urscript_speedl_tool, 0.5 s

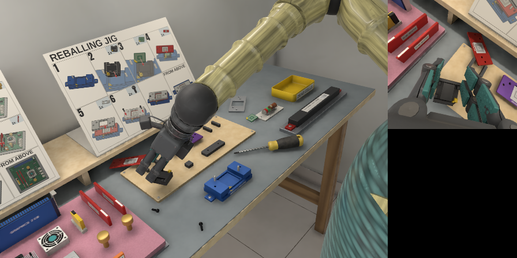R -148 494 635, -54 81 22, 40 1 92, 43. Camera 570, -5 53 85, 100 9 0

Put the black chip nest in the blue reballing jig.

speedl(in_tool([-0.038, 0.043, -0.046, -0.41, 0.00, 0.58]), a=5)
rq_move(181)
